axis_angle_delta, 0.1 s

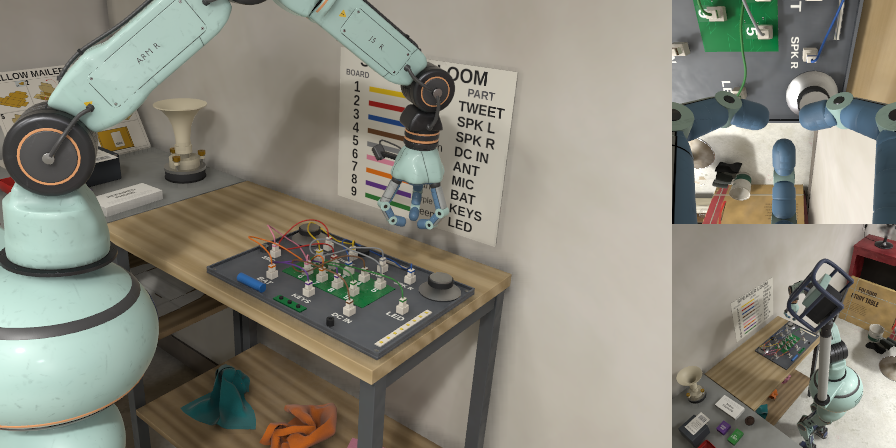R 487 -287 147, 0 4 -100, 86 -50 -2, 25, tips 0 -21 133, 18 10 133, -18 10 132. Base. Camera -412 -900 603, 69 61 -39, 67 -74 2

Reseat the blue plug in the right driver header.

position: 2.5 0.8 -4.2; rotation: 0.44 -0.80 0.42 0.6; gripper: 2.5; thumb: 0.0 0.0 0.0; index: 0.0 0.0 0.0; middle: -0.1 0.0 0.0
base: 0.0 0.0 0.0
